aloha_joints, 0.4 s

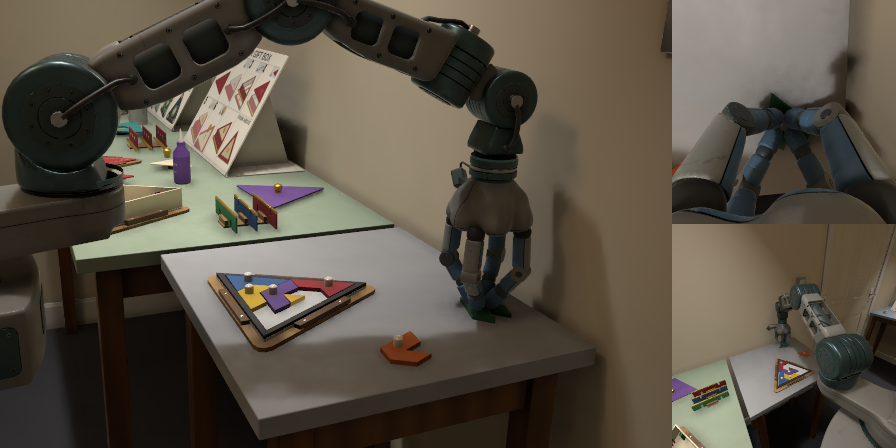R joints -11 27 55 64 0 61 43, 706 -112 24, 0 0 -100, 50 -86 0, 9, tips 0 -14 158, 13 0 158, 0 14 158, -15 0 158. Torso joints 563. Base. Camera 85 -791 402, 48 82 -30, 87 -49 3
[-0.186, 0.475, 0.967, 1.115, -0.004, 1.060, 0.757, 0.05, 0.000, -0.014, 0.158, 0.013, 0.000, 0.158, 0.000, 0.014, 0.158, -0.015, 0.000, 0.158, 0.563, 0.000, 0.000, 0.000]

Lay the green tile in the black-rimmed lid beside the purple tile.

[-0.188, 0.477, 0.950, 1.124, -0.004, 1.068, 0.744, 0.00, 0.000, -0.008, 0.155, 0.006, 0.000, 0.154, 0.000, 0.007, 0.154, -0.007, 0.000, 0.154, 0.563, 0.000, 0.000, 0.000]
